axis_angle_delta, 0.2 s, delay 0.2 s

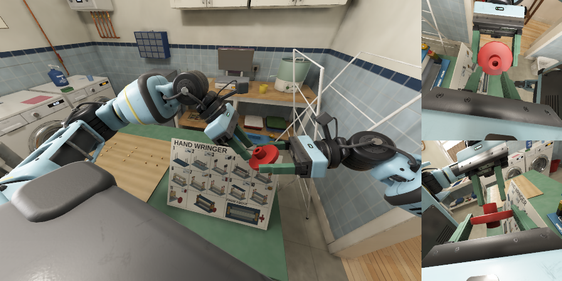R 396 33 1169, -28 92 -26, 96 24 -16, 82. L 393 76 1181, 8 -72 -69, -99 -16 5, 42. Base. Head 27 40. Camera 106 39 1439, 68 35 -64, 45 -89 0

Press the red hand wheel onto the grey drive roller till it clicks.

right position: 0.1 0.0 0.0; rotation: 0.31 -0.16 -0.94 0.1; gripper: 7.0
left position: 0.1 0.0 0.0; rotation: 0.37 0.76 -0.53 0.1
base: 1.8 -5.1 12.7
